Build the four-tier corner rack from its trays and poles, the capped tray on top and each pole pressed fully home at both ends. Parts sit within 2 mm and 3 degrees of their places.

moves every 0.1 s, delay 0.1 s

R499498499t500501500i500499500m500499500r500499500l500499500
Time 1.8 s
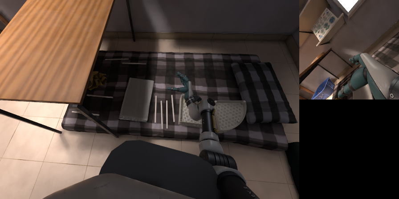C564 R528670360418509556556497583096t515488623i521606624m504606625r487607622l472604602e545623247 E515555

R505500498499500499500t500512501i500488501m500488500r500488500l500491505
R514503497498501497500t500512501i500486501l500492504
R527506496497502495500t500514501i500487500m500488500r500489500
R538509494496503493500t500513500i500488500m500488500r500488500l501489503
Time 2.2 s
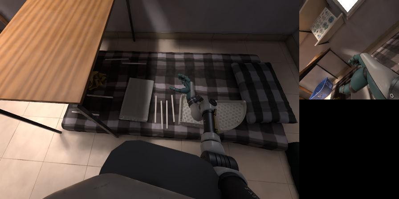C564 R534672359419513557557498582076t515501624i521591625m504594625r488594622l472594607e547624246 E515555

R546509492495503492500t500513500i500488500m500488500r500488500l500487502
R550509491494503492500t500512500i500488500m500488500r500488500l500488501
R552507491493503492500t500509500i500495500m500489500r500489500
R553505491493503493500t500502500i500495500m500495500r500495500l500499499
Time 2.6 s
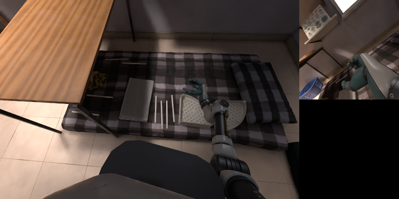C564 R554676356423527558560498580046t515516625i521577625m504578625r488578622l473579610e556624243 E515555

R553504490492503493500t500502500m500496500r500496500l500498499
R554503490492504494500t500502500m500499500
R553502490491504495500t501511498i500495499m500496499
R552503490490505496500t500504500i500498500m500498500
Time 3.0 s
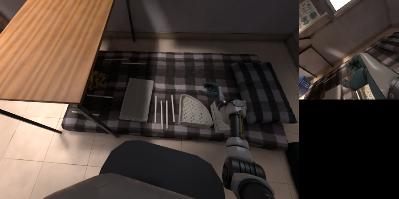C564 R577679352429539558564502577038t515521624i521573625m504574625r488575622l473577609e565622241 E515555

R552503489490506496500t500498500i500501500m500501500
R552505488489508496500m500501500
R551505487489509497500t500497500i500502500m500501500
R551505486490511497500
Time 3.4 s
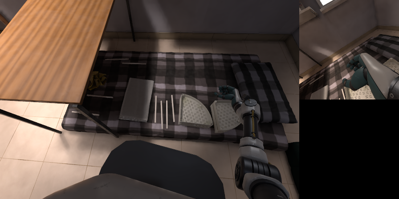C564 R599682347437551558572511569039t515519624i521574625m504574625r488575622l473577609e572619241 E515555

R550505485492513496500
R550504484494514494500
R548502484495514493500
R543500484497513493500
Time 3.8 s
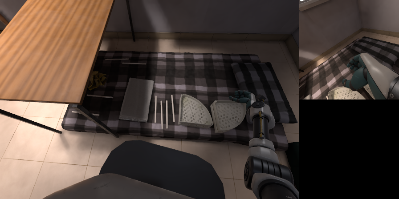C564 R620685340452561563584511553040t515519624i521574625m504574625r488575622l473577609e577617241 E515555

R536499486499511493500
R527497489500508494500
R515497493500505496500
R506497497
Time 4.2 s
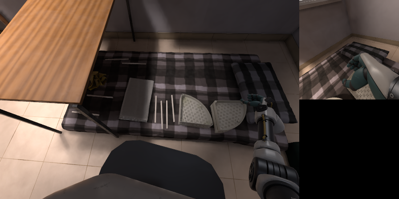C564 R633685336465565567591505542040t515519624i521574625m504574625r488575622l473577609e579616240 E515555

hold
hold
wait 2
R498497499
R497496498
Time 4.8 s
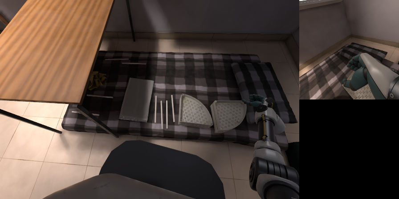C564 R634685336466565567591505542040t515519624i521574625m504574625r488575622l473577609e579616240 E515555

R497495498
hold
hold
hold
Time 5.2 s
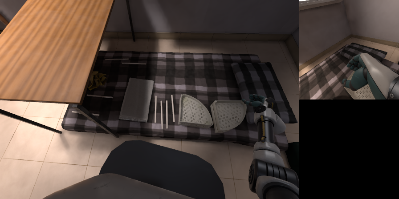C564 R633685335465565567591505542040t515519624i521574625m504574625r488575622l473577609e579617239 E515555

B500499504
B501497514
B502494529
B502491544
B503489556
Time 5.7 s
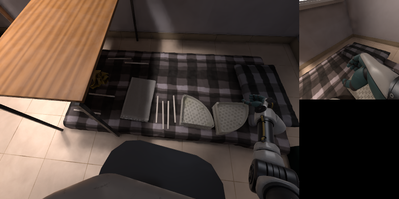C564 R633685335465565567591505542040t515519624i521574625m504574625r488575622l473577609e579617241 E515555

B504487565
B504485571
B504484575
B505485576
